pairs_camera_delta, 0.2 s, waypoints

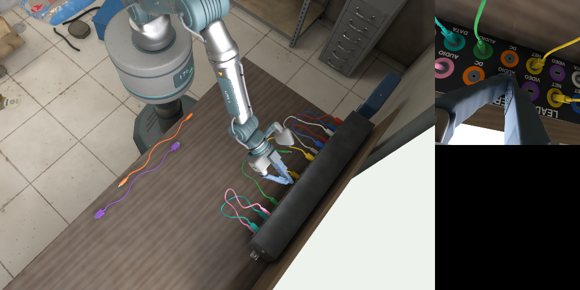R 234 121 998, 63 72 30, 66 -69 30, 0. Base. Camera 1067, 1 -38 -92

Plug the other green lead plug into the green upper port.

position x=+0 y=+0 z=+0 rotation rx=-0.1 ry=+0.1 rz=+0.0 | base forward=+0 left=+1 turn_left=+0.0
